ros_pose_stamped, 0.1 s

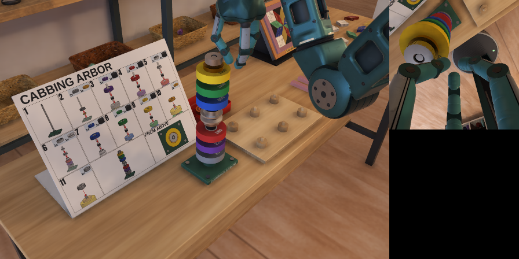R 470 -97 322, 0 0 -100, -95 -32 0, 14, tips 0 -15 153, 14 8 153, -13 8 152. Base. Camera 78 521 694, 50 -61 -61, -77 -64 0
pose: {position: {x: 0.4705, y: -0.0967, z: 0.3224}, orientation: {x: 0.812, y: -0.583, z: 0.000, w: 0.001}}
gripper: {position: 0.0143}
thumb: {thumb_x: 0.0000, thumb_y: -0.0153, thumb_z: 0.1529}
index: {index_x: 0.0137, index_y: 0.0079, index_z: 0.1526}
middle: {middle_x: -0.0132, middle_y: 0.0076, middle_z: 0.1522}
base: {forward: 0.0000, left: 0.0000, turn_left: 0.000}

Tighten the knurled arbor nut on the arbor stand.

pose: {position: {x: 0.4687, y: -0.0950, z: 0.3246}, orientation: {x: 0.813, y: -0.583, z: 0.000, w: 0.001}}
gripper: {position: 0.0167}
thumb: {thumb_x: 0.0000, thumb_y: -0.0177, thumb_z: 0.1529}
index: {index_x: 0.0158, index_y: 0.0087, index_z: 0.1526}
middle: {middle_x: -0.0157, middle_y: 0.0093, middle_z: 0.1528}
